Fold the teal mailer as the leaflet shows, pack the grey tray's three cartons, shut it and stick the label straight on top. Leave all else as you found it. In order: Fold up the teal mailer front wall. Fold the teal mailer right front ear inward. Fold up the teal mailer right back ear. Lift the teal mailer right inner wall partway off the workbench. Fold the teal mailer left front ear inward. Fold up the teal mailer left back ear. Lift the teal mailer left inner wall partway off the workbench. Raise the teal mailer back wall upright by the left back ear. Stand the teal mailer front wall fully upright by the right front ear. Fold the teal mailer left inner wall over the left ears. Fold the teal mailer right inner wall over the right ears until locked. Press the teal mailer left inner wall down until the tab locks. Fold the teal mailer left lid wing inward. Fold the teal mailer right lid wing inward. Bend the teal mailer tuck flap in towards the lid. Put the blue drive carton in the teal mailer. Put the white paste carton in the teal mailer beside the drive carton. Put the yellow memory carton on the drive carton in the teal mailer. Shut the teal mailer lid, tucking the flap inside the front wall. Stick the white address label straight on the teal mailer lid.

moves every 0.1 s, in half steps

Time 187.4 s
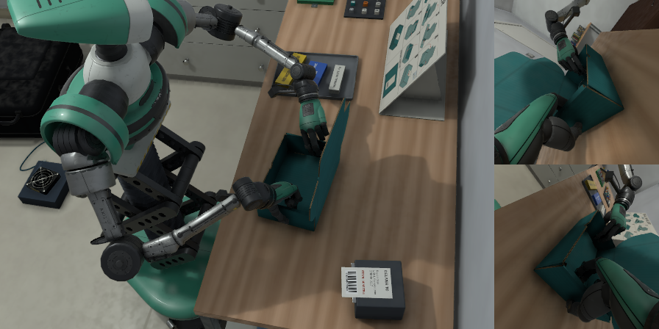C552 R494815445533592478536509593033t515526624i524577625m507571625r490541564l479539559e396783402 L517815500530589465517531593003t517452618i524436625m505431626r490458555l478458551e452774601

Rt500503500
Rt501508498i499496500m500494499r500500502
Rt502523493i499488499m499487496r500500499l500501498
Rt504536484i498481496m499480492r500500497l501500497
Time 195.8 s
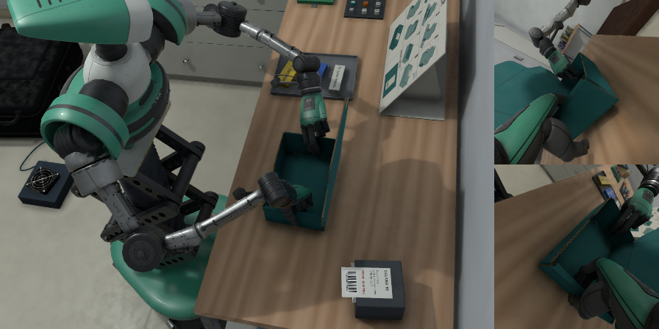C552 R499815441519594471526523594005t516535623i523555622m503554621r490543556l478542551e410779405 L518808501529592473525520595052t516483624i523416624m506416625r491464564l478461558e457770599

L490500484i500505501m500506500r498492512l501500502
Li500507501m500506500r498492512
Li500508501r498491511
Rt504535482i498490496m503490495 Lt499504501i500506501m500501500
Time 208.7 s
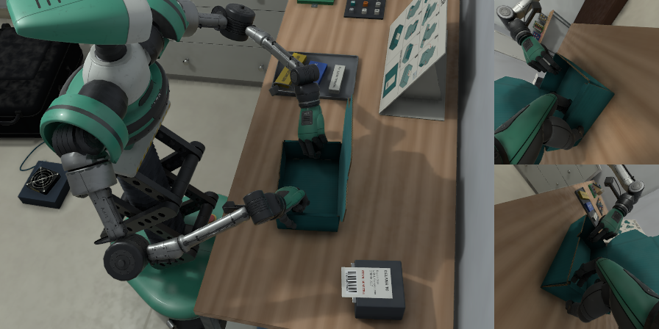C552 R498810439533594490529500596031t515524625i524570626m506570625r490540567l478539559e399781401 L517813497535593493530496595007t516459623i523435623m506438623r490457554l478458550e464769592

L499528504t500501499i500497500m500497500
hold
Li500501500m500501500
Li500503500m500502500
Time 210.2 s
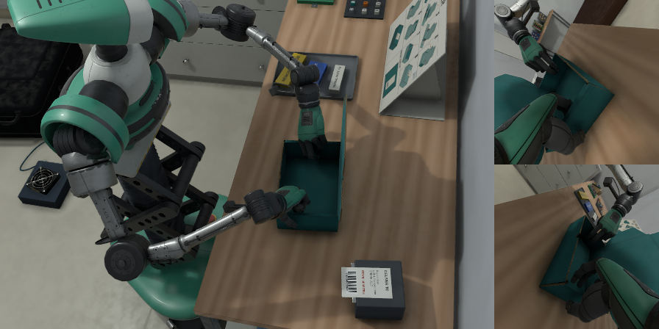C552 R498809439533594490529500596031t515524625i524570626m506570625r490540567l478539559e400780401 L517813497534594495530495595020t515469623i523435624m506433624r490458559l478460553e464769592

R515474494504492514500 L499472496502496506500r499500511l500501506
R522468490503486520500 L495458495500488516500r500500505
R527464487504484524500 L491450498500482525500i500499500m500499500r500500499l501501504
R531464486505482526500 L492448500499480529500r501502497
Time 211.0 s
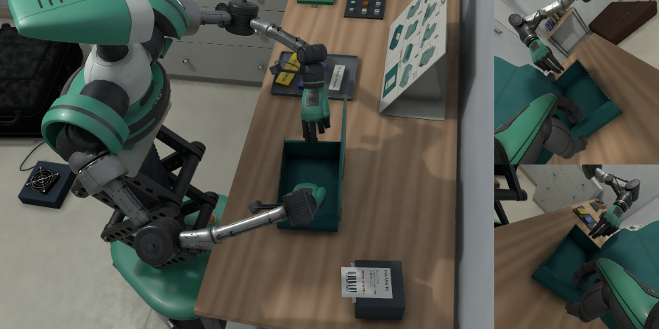C552 R505797433510599499514500599031t515524625i524570626m506570625r490540567l478539559e420769404 L514797500512599498515500599031t515476624i524430625m506430625r490460566l479461560e467764592

hold
hold
hold
R500500500
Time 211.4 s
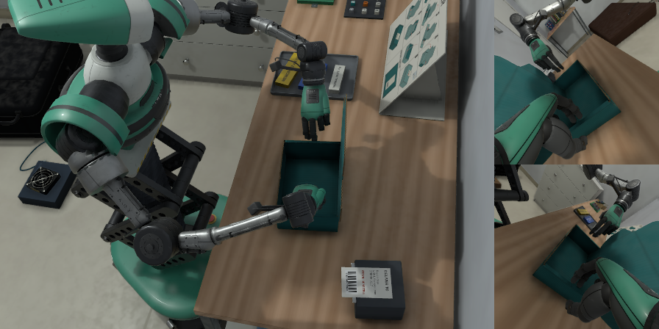C552 R505796431510599499513500599031t515524625i524570626m506570625r490540567l478539559e420769404 L514796502511599499514500599031t515476624i524430625m506430625r490460566l479461560e467763593

R499500502t500498500i500502500m500501501 L501498502500498500500t500502500i500497500m500497500
R496498518499504498500t500493500i500507500m500507501 L501494510498488507500t500508500i500492500m500492500
R495498535499508498500t500487500i500513500m500512500 L500490523493476514500t500513500i500487500m500487500
R493498543499512498500t500484500i500516500m500516500 L498488533493470520500t500517500i500484500m500484500
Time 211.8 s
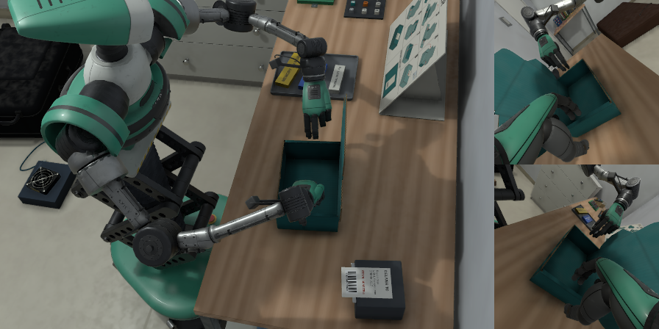C552 R504796436511599498517500599050t515515625i524579626m506579626r490540567l478539559e419770404 L514795505504600497503503600051t514486624i524420626m506420625r490460566l479461560e466763595

R494498547499512496500t500486500i500514500m500514500 L499486535493470520500t501518500i500483500m500482500
R494498547499510496500m500509500 L500486533493470520500t501518500i500483500m500482500
R493498545499510496500 L498486532493468520500t500518499i499486500m500482500
R491498546499512498500 L498486532493468520500e478482535
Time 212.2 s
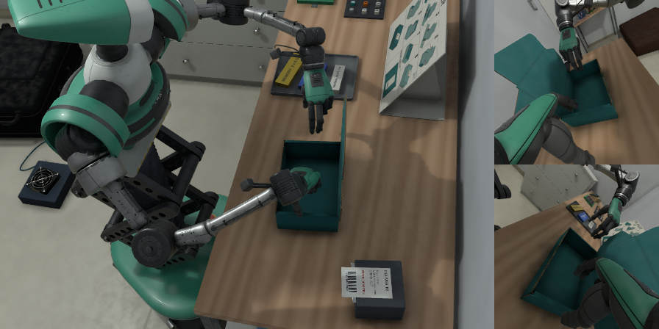C552 R503796445514599496525501597072t515504625i524590626m506591626r490540567l478539559e418773405 L513792511491599491480507598096t515509624i524399626m506397625r490460566l479461560e461761601

R492498548499512498500 L498486533493470520500t500506499i500494499
R494496547499510496500 L498486533493470520500
R493500545499510496500 L498488533491470521500
R493506543499510498500 L500486533491468521500
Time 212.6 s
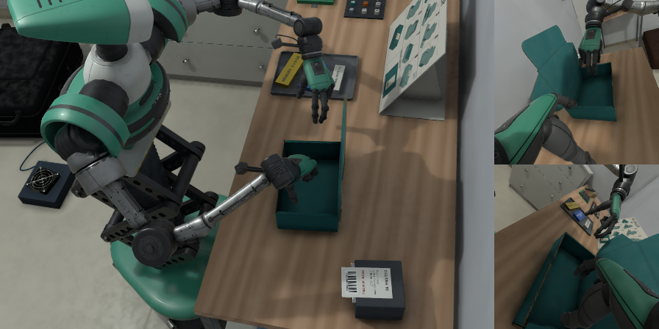C552 R502795455515599494532501595072t515503625i524590626m506591626r490540567l478539559e417776407 L513789518479596482458508590096t515512623i524396625m506394625r490460566l479461560e457757608

R494514541501510498500 L498488533493468520500
R497524534501508498500 L499488529493470520500
R498534525499506498500 L501488527491470519500
R502542514 L506490523491468519500
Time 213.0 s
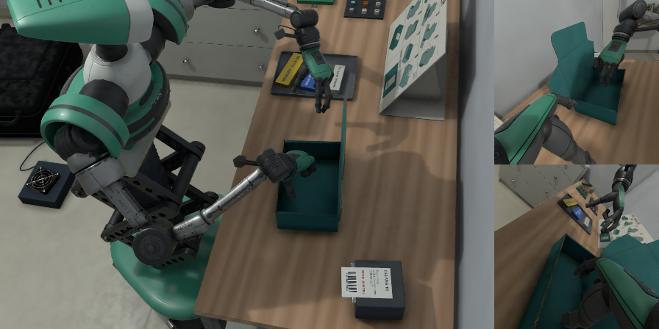C552 R501801461516598493537500593072t515503625i524590626m506591626r490540567l478539559e415779409 L513786524471591470438506578096t515512623i524396625m506394625r490460566l479461560e452753614

R502544508 L509492518490468517500
R503544503 L512492513488468516500
R501546504 L515494509488468516500
R501546504 L519496501485468514500
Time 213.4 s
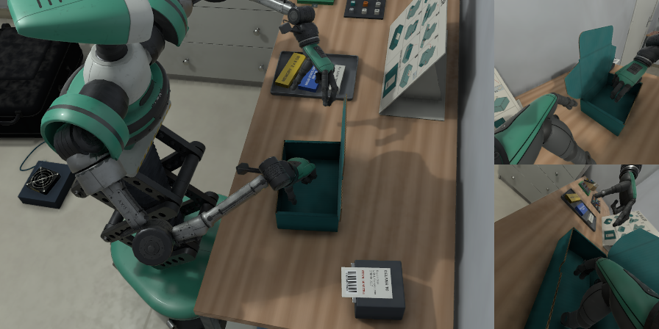C552 R502811462516598493537500593072t515503625i524590626m506591626r490540567l478539559e413782411 L516785526469584456421503561096t515512623i524396625m506394625r490460566l479461560e448749618

R503544503 L522498496485468512500
R503534503 L525498491484468510500
R501522502 L528500488484468508500
R500514500 L529502484483466507500
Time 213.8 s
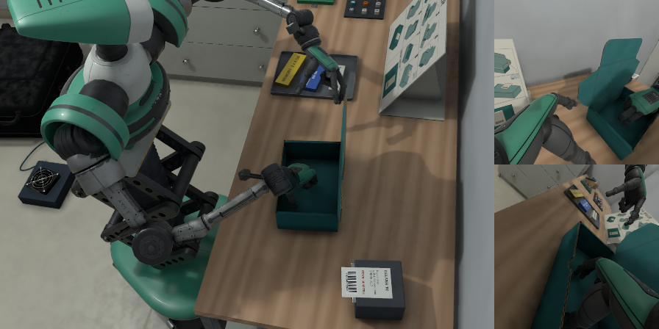C552 R502817463516598493537500593072t515503625i524590626m506591626r490540567l478539559e412783412 L521785523475576440409503541096t515512623i524396625m506394625r490460566l479461560e447749619

R499512498 L530502482481466507500
R499512498 L529504478482466509500
R498514501 L527504470484468508500
R500514500 L516502444487476505500
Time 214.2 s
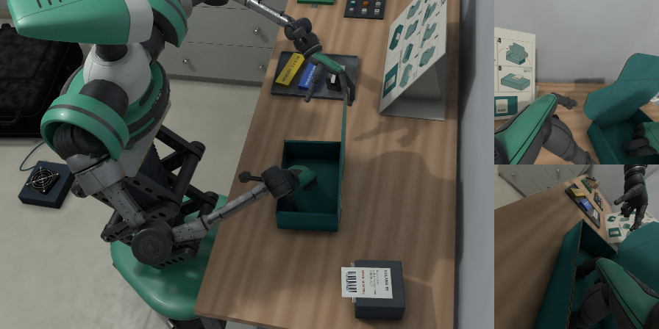C552 R502819463517598494537500593072t515503625i523590626m506591626r490540567l478539559e412784412 L527785517487567427402501519096t515512623i524396625m506394625r490460566l479461560e448752617

R498518501 L504500420491484504500
R499518498 L502500437
L503500472500496500500
Ri501501500
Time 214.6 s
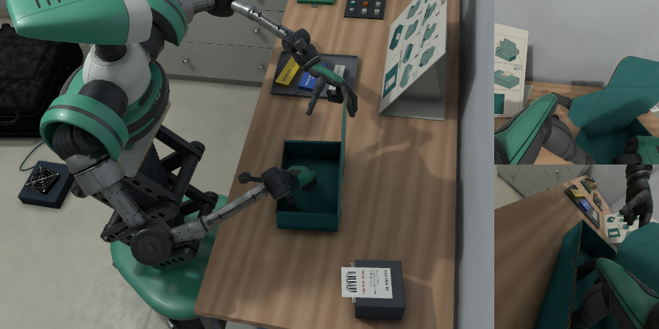C552 R502819463517598494537499593072t515503625i523590626m506591626r490540567l478539559e411784413 L527784506490564424401500514096t515512623i524396625m506394625r490460566l479461560e452759611

hold
Ri501502500
hold
L504502499
L504504499e502494501
Rt501499500
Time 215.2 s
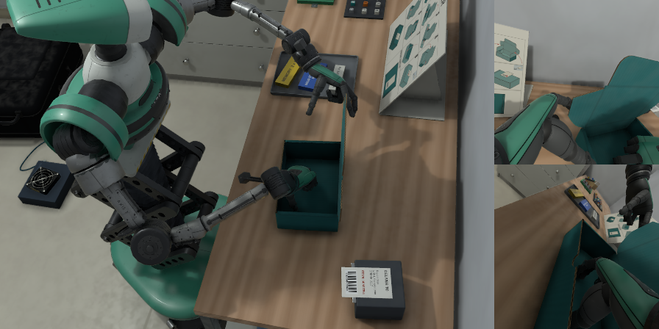C552 R502819463517598494537499593072t515503625i523590625m506591626r490540567l478539559e412784413 L527785507490565424401500514096t515512623i524396625m506394625r490460566l479461560e452759611

Rt501499499
Ri501503499
hold
Ri501503500 L492502500
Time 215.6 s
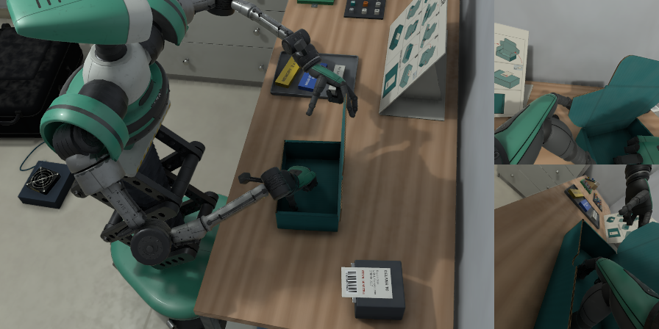C552 R502819462517598494537499593073t515503624i524590625m506591626r490540567l478539559e411784413 L528785507490565424401500514096t515512623i524396625m506394625r490460566l479461560e452758612

L469504502
L449504501
Rt501500501 L438504502i500498499
L439506497
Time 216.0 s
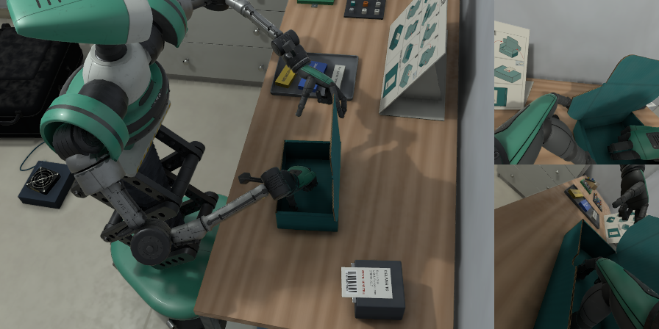C552 R502819462517598495537498593073t515503624i524590625m506591626r490540567l478539559e411784412 L519785507490564424401501513096t515512623i523395625m506394625r490460566l479461560e448755616

L441508489i500498499
L448506474
L457502462
L473496451i502500500
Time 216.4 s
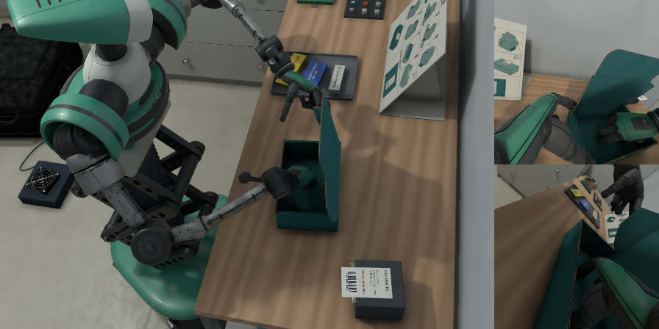C552 R502819463517598494537499593072t515503624i524590625m506591626r490540567l478539559e412784412 L509787505491565424401501513096t515512623i522393624m506394625r490460566l479461560e445755618

L494488446
Ri501504500 L512484443500500500500i503501500
L525486444500496500500i504501500
L533490444500492500500
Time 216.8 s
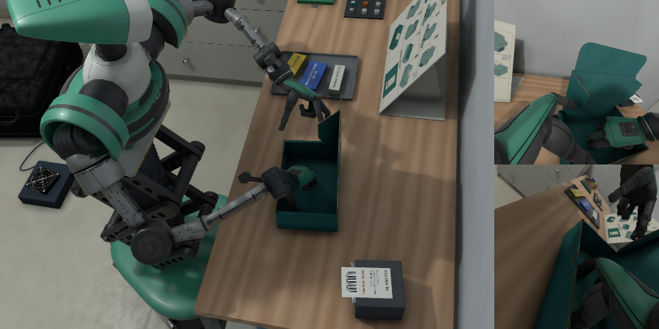C552 R502819463517598494537499593072t515503625i524590625m506591626r490540567l478539559e412784412 L509784493492564424401500511096t515512623i523397625m506394625r490460566l479461560e450765609

L540496446500490500500
L543502451500490500500i503495498
L549510458i502494498
L545512467i501493497
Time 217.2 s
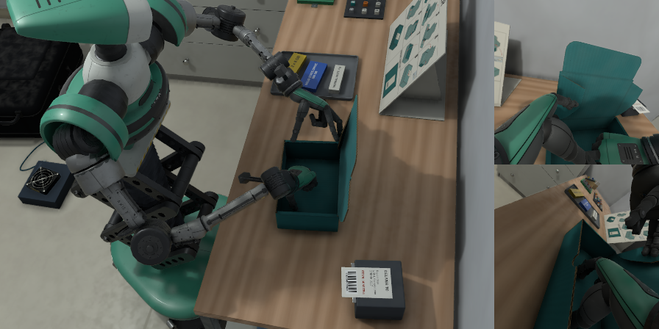C552 R502819462517598494537499593072t515503625i524591625m506591626r490540567l478539559e412784412 L517784483496564424400500505096t515512623i526397625m506395625r490460566l479461560e456773597

L532510479i499495498e519502476
Rt501499500 L517506493i498498499
L502502506
L489498513i499498499m500496499
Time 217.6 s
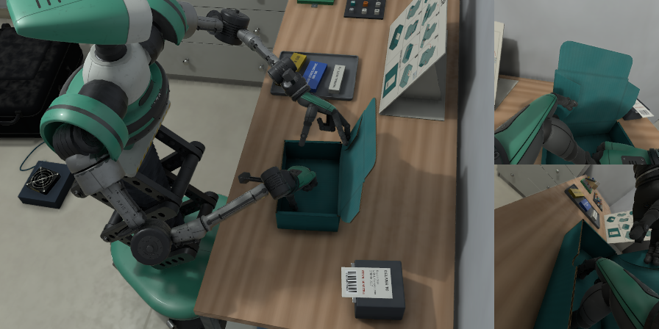C552 R502819462517598494537499593072t515503625i524591625m506591626r490540567l478539559e412784412 L520785481497564424400501505096t515512623i524397625m507397626r490460566l479461560e458773594

L479494522500502500500i500497499
Rt501498500 L473494530500504500500m500495499
L469494539500508500500
Ri501504501 L470496549501510502500i500496499m500498500
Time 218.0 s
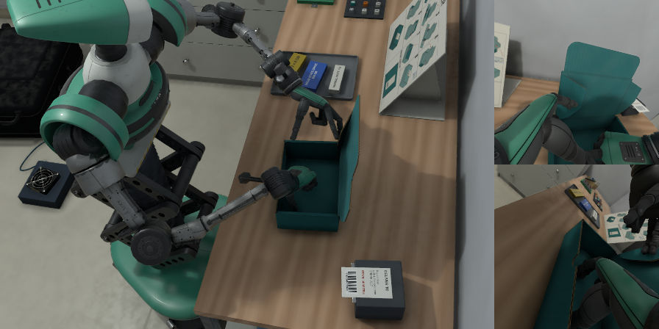C552 R502819462517598494537499593072t515503625i524591625m506591626r490540567l478539559e412784412 L515783487495564424400501507096t515512623i524397625m507392625r490460566l479461560e455770601

L474500557501512502500m500501501
L485504560500510500500i500496499
Rt500502500i500502500m500499500r500500499 L502506562500506500500m500502500
Rt500510500i500497499m500495499r500500497l501500499 L511504551i501500500
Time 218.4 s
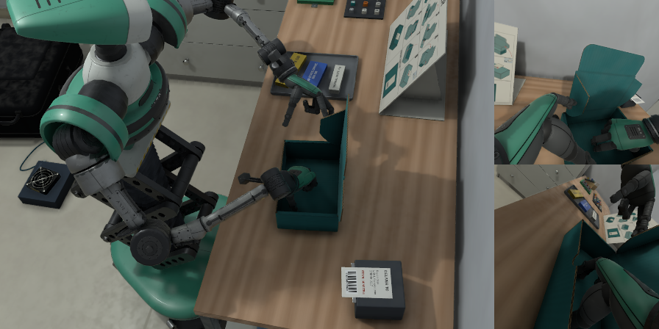C552 R502819462517598495537498593073t515502625i524590627m506591626r490540567l478539559e411784412 L511784499491564424401501513096t515512623i524393624m507393626r490460566l479461560e449760613

Rt500518500i500493500m500491499l501500497 L512502528i500501500
Rt501522499i500491500m500491499r500500497 L506502507
Rt501514500i500492500m500497500r500500497l501500497
Rt502503500i500495500m500502500r500500497
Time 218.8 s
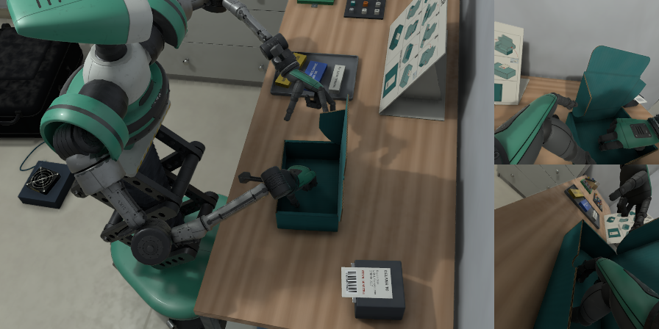C552 R502819463517598494537499593054t514516624i523589626m506582625r490540563l479539556e412784413 L512784503490564424401501513096t515512623i523398626m507394625r490460566l479461560e447757615

Rt501496501i500497500m500505501r500500497l500501498
Rt501494500i500499500m500505500r500500497l500500498
Rt501492500m500504500l500501498 L501500498
Rt501492500m500503500r499501499l500501499
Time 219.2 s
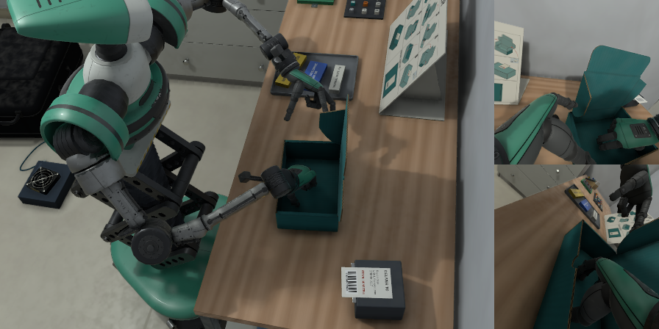C552 R503819463517598494537499593059t514514624i523588625m506587625r491540559l479540554e412784413 L512784503490564424401500513096t515512623i523399626m507394625r490460566l479461560e447757615

Rt501492500i501501500r499501501l500501501
Rt501492500r500501502l500500502
Rm500501500r500500503l500499503
R499514496t501493500 L500500500500502500500
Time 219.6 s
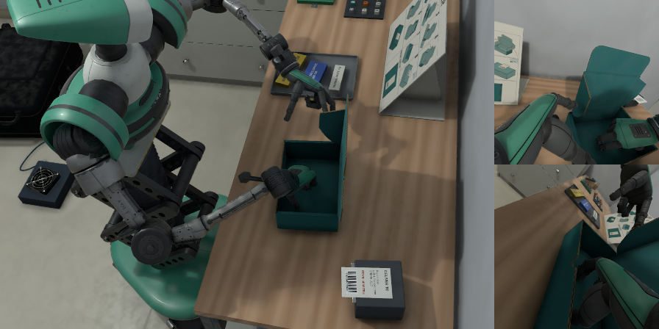C552 R503819463517598494537499593064t514510624i523589625m506589625r490541561l479540555e412784413 L512784502490564424401501513096t515512623i523399626m507394625r490460566l479461560e448757615

R499490496i500501500r500500502l500499502 L489500507510510497500
R499458496m500501500r500500502 L475500515519520495500
R501418498t501498500r500499503l501499502 L466498519525526493500
R500396494500502500500t500498500i500501500m500501500r500500502l501500502 L462500520527528491500
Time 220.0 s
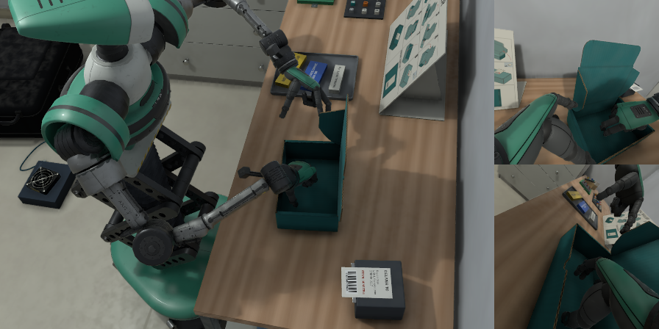C552 R503811462516598493537500593070t515505624i523590625m506590625r490541564l478539558e414782411 L508784505484573433403501525096t515512623i523399626m507394625r490460566l479461560e447752617

R498400469503508505500t500492500i500507500m500507500r500500502 L465500517527528491500
R497418441505514513500t500487500i500512500m500512500l500500501 L471502514527528491500t500498501i500499500m500503500
R497446412509522520500t500486498i500514499m500515500l500500501 L476504502524528490500t500493501i500505500m500508500
R498472397512526524500m500510500 L480506495523528486500t500489501i500509500m500512500
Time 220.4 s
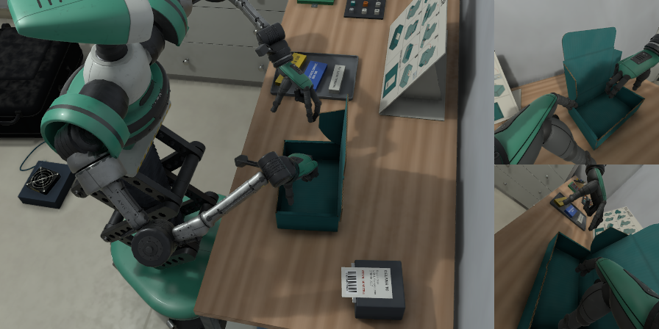C552 R502794452508600496546500589095t515492624i523602625m507602625r490541566l479539559e416776406 L501785509479585452410502544096t515509624i523400626m506397625r490460566l479461560e448749618

R496486398514528523500 L484508486523528484500t500488500i501510499m500512500
R494486406516528523500t500498500 L489510482523528484500t500490501i500501500m500504500l500500499
R494486415518528520500 L493512475521528484500t500499500i500499500m500501500l500499500
R492486423518528520500 L496514470520528482500t500499500i500501500m500502500
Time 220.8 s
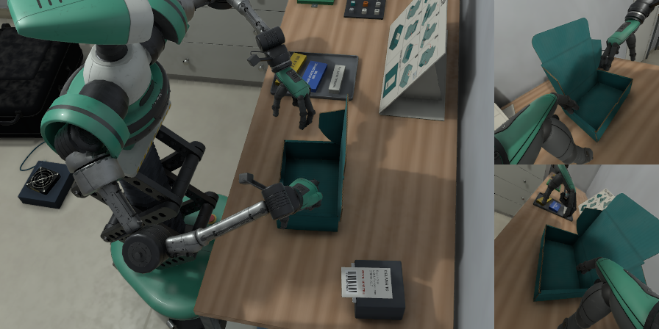C552 R500791432493599508563498578096t515488623i523606624m507606625r490541566l479539560e413773401 L499788506481594470421504561076t515497625i523406626m506406625r490460566l479461559e453754613

R492486430520526520500 L498514468518528481500l500500501
R491486434520526520500 L498514468518528481500e532516463
R490486437519528518500 L498514468518528481500
R490486439519528518500 L497514466518528481500
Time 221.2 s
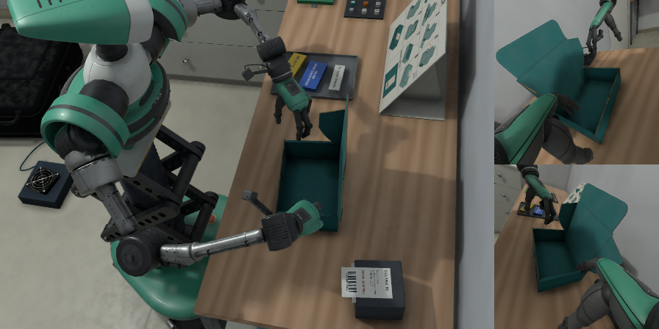C552 R497788419483595525577497563096t515488623i523606624m507606625r490541566l479539560e411770398 L499791500490599486436504577073t515497624i524409626m506409625r490460566l478461560e459759605

R493488444521528517500 L497514464518528481500
R500490452522528515500 L500514461516530481500
R509492463522530513500 L503514456514532482500
R514496474520530511500 L506512451512532482500
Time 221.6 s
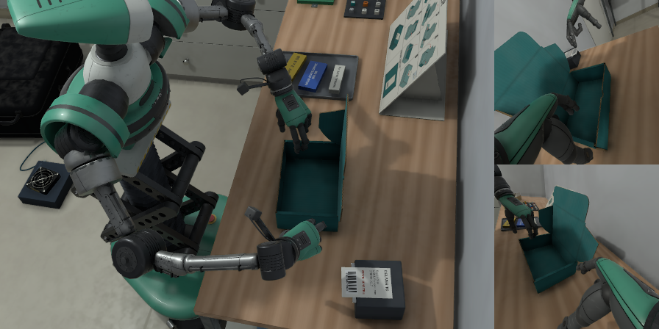C552 R497785410480588544589497546096t515488623i523606624m507606625r490541566l479539560e409769397 L499794492502600499454502589073t515497624i524409626m506409625r490460566l478461560e465762595

R521496484519532509500 L509508442508532483500
R525498491520532507500 L512510437507534486500
R529500499520532505500 L515520432505536486500
R532502504519532503500 L516536434503534487500
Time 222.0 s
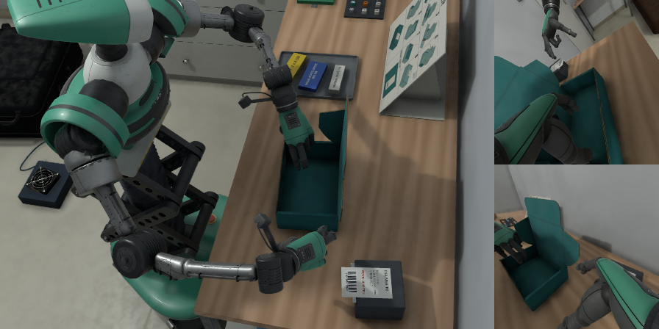C552 R501784408486580558596497527096t515488623i523606624m507606625r490541566l479539560e409770398 L501796481512599503474500597073t515497624i524409626m506409625r490460566l478461560e471764583

R533502508519534503500 L514566453500524492500
R534500510519534503500 L510592477499512496500
R533502516518534504500 L505594495
R535502524518532504500 L502576501
